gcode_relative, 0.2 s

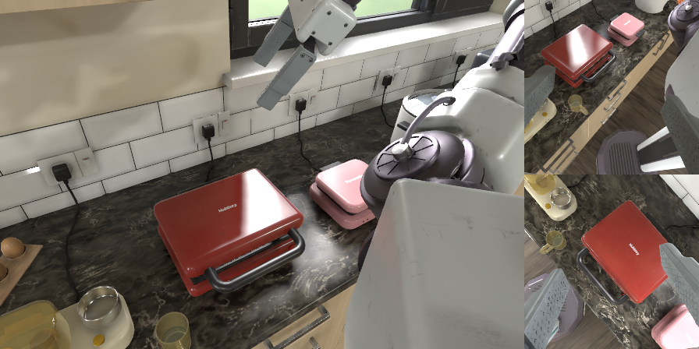R 269 -382 1391, 55 -3 -84, 28 -93 22, 88. L 325 36 1482, -17 -83 -54, -96 26 -9, 104. Camera 180 51 1574, 16 -76 -63, -97 -22 3

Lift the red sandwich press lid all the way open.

T1 G91 G1 X26.0 Y-10.4 Z-27.7 A0.3 B-1.3 C3.3 S50.0
